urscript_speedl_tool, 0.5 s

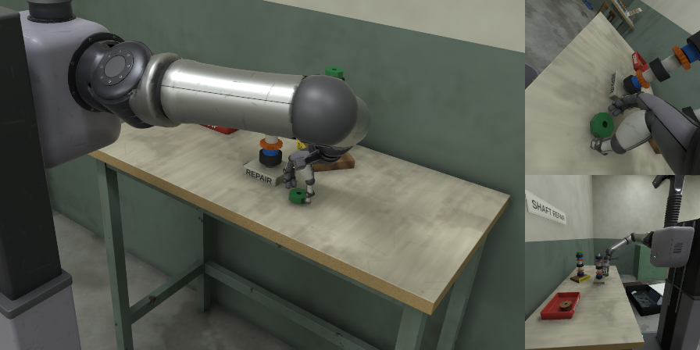R 100 571 973, 0 100 0, -48 0 88, 52, tips 13 7 105, 19 72 105, 5 72 105, -8 34 54. Base. Camera 1396, 2 48 87, 100 -4 0

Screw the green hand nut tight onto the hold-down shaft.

speedl(in_tool([-0.001, -0.001, 0.005, 0.00, 0.00, 0.00]), a=5)
rq_move(90)
set_thumb([0.000, -0.003, 0.000])
set_index([0.002, 0.001, 0.000])
set_middle([0.000, 0.001, 0.002])
set_ring([0.000, -0.002, 0.001])
set_base([0.000, 0.000, 0.000])
